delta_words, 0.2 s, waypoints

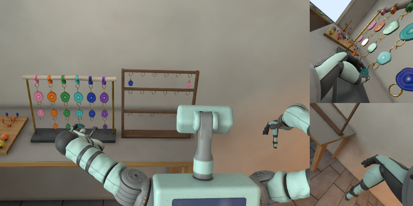R 529 683 1016, 0 100 0, -8 0 100, 81, tips 13 -10 103, 18 89 104, 3 90 105. L -345 825 1267, -7 0 100, 100 0 7, 16, tips 13 -24 104, 18 -53 106, 3 -53 105. Base. Camera 1707, 3 47 88, 100 -6 0

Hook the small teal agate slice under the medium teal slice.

R right 0 tipaway 0 L down 1 away 7 tipaway 0 close 15t502487496i499510497m500503499
